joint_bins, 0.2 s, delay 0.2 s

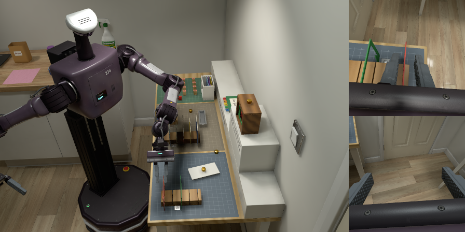R joints 117 138 -82 100 -74 29 -145, 289 -620 1079, 87 15 -46, 30 -92 25, 110. L joints 67 9 -71 79 -47 -27 -101, 584 -186 937, 43 -60 -67, -82 -58 0, 24. Torso joints 689. Base. Camera 1110 -780 1879, -47 63 -61, 82 56 -5

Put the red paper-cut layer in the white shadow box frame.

128 128 128 128 128 128 128 255 128 128 128 128 128 128 128 55 128 128 128 128
